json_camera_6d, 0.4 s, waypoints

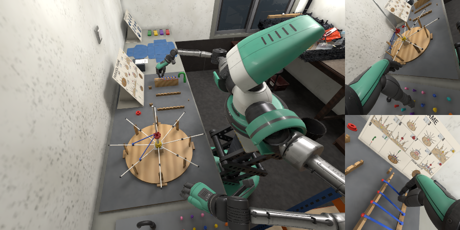R -95 -320 1338, -3 69 72, -99 8 -12, 0, tips 14 41 125, 16 55 126, 6 44 70, -10 40 62, -21 39 56. L 104 312 596, 2 69 72, 68 52 -52, 96, tips 15 12 123, 21 -106 124, 4 -106 125, -12 -107 122, -28 -104 102. Base. Camera 826, -2 -69 -73
{"right": {"position": [-0.095, -0.320, 1.338], "rotation": [0.141, 0.719, -0.680, -0.990, 0.080, -0.120], "gripper": 0.000, "thumb": [0.014, 0.041, 0.125], "index": [0.016, 0.055, 0.126], "middle": [0.006, 0.044, 0.070], "ring": [-0.010, 0.040, 0.062], "little": [-0.021, 0.039, 0.056]}, "left": {"position": [0.104, 0.312, 0.596], "rotation": [0.734, -0.502, 0.457, 0.679, 0.521, -0.518], "gripper": 0.096, "thumb": [0.015, 0.012, 0.123], "index": [0.021, -0.106, 0.124], "middle": [0.004, -0.106, 0.125], "ring": [-0.012, -0.107, 0.122], "little": [-0.028, -0.104, 0.102]}, "base": [0.000, 0.000, 0.000]}

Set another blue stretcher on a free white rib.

{"right": {"position": [-0.104, -0.297, 1.241], "rotation": [0.258, 0.701, -0.664, -0.966, 0.164, -0.202], "gripper": 0.000, "thumb": [0.015, 0.047, 0.123], "index": [0.017, 0.049, 0.124], "middle": [0.006, 0.044, 0.068], "ring": [-0.010, 0.040, 0.062], "little": [-0.021, 0.040, 0.055]}, "left": {"position": [0.104, 0.312, 0.596], "rotation": [0.734, -0.502, 0.457, 0.679, 0.521, -0.518], "gripper": 0.096, "thumb": [0.015, 0.012, 0.123], "index": [0.021, -0.106, 0.124], "middle": [0.004, -0.106, 0.125], "ring": [-0.012, -0.107, 0.122], "little": [-0.028, -0.104, 0.102]}, "base": [0.000, 0.000, 0.000]}
